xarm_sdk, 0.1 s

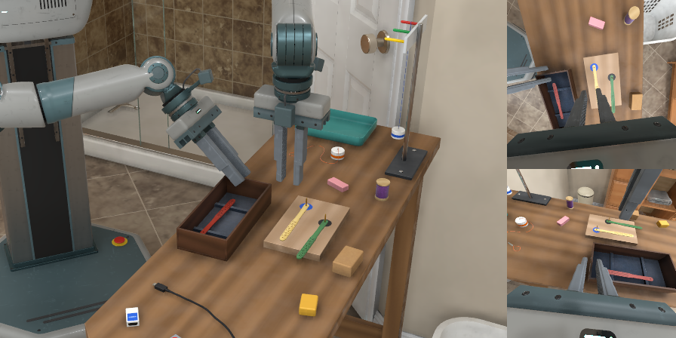R 632 294 50, 51 49 -71, 69 -72 0, 22. L 768 337 112, -2 2 -100, 73 68 0, 22. Camera 1903 -249 830, -80 36 -48, 40 92 2
right.set_servo_cartesian([632.0, 293.8, 50.1, 179.9, -45.0, 44.0])
right.set_gripper_position(143)
left.set_servo_cartesian([767.6, 337.0, 111.7, 179.9, -1.6, 132.8])
left.set_gripper_position(146)

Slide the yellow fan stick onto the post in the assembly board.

right.set_servo_cartesian([607.0, 268.9, 85.8, 179.9, -44.9, 44.1])
left.set_servo_cartesian([765.5, 336.9, 118.7, 180.2, -1.8, 132.8])
